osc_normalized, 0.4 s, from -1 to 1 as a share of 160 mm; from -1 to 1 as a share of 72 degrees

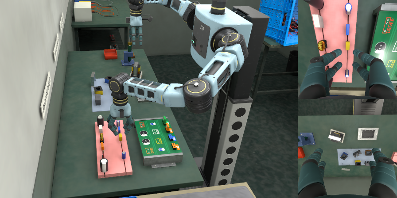R 360 -322 277, 0 0 -100, 0 100 0, 112, tips 19 -66 131, 19 66 131, -19 66 131, -19 -66 131. L 502 225 86, 0 0 -100, -100 -1 0, 25, tips 18 21 131, 19 -21 131, -19 -21 131, -19 21 131. Base. Camera 596 1181 826, -18 -83 -52, -98 19 4

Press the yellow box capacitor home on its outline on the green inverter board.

[0.000, 0.000, 0.000, 0.000, 0.000, 0.000, -1.00, 0.000, 0.000, 0.000, 0.000, 0.000, 0.000, 0.000, 0.000, 0.000, 0.000, 0.000, 0.000, -0.008, 0.000, -0.197, 0.004, -0.004, 0.011, 0.54, 0.000, 0.000, 0.000, 0.000, 0.000, 0.000, 0.000, 0.000, 0.000, 0.000, 0.000, 0.000, 0.000, 0.000, 0.000]
